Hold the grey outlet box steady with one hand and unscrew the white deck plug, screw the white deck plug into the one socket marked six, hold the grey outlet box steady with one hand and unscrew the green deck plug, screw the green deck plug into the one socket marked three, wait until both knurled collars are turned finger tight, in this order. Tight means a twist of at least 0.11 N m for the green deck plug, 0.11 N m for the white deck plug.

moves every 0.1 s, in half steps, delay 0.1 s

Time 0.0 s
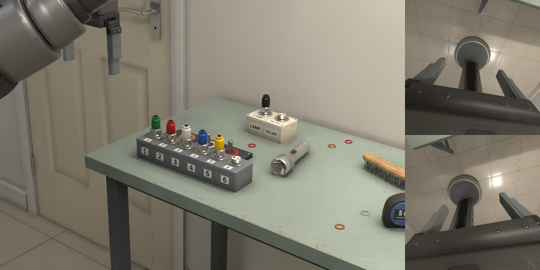C524 R453598543500600500577500436110e502527503 L397606583500600500577500436110e364525635

hold
B505500497
B518500491
B534499483
B547499476
B553499474
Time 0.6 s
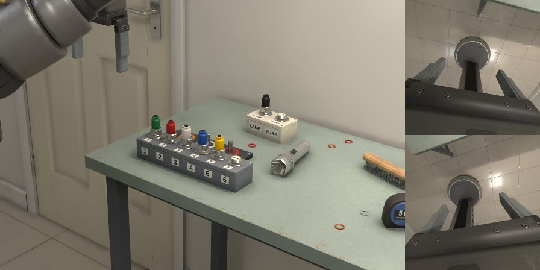C524 R459598545501600501575500434110e506527504 L404605588501600501575500434110e371525640

B552499475
B543499477
B528499485
B512500494
hold
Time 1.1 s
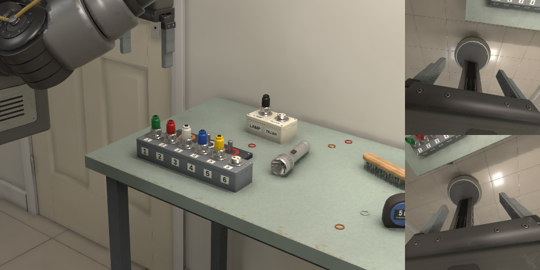C524 R477599555500600500570500429110e520527510 L426606602500600500570500428110e398525657

hold
hold
hold
hold
hold
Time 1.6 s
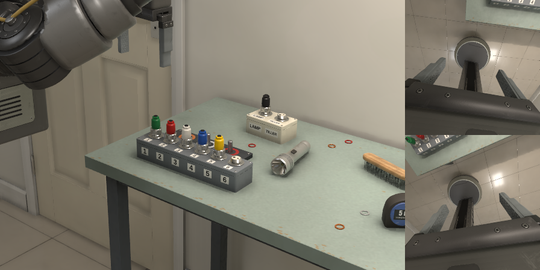C524 R476598555500600500570500429110e520527510 L424606602500600500570500429110e397525656

hold
hold
hold
hold
R503500508500518500460e492486496 L508500504499484498480e486484497
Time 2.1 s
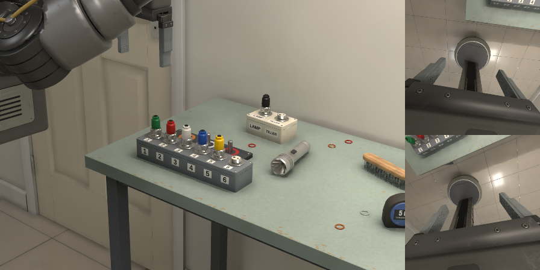C524 R476598555500600500570500429110e520527510 L424606601500600500570500429110e397525656

R505500514500540500460e480468492 L513500508498464497500e478482500
R504502524500568500460e467450491 L517502515494440495500e478494510
R507504532500590500500e461444496 L523506518491422494500
R510506539500608500500e469462512 L530510523488406494500
R514510544500618500500e484486526 L535514527485396493500
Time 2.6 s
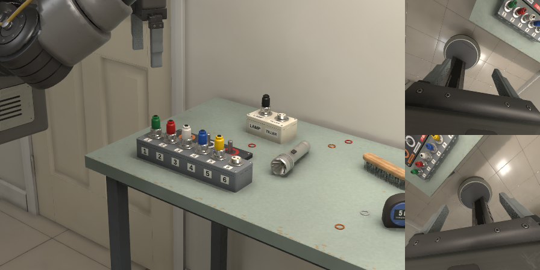C524 R478599560500600500528500404108e515519509 L428607604504600497593495464090e394524658

R515516543500624500460e496504537 L538516527482390495500
R515518543502626499460e501510540 L537520525481388496500
R512520543502626499464e501512540 L537522525477388499500
R512522545502626499500 L534524525476390500500
R512524545500626500500 L535528527474390501500
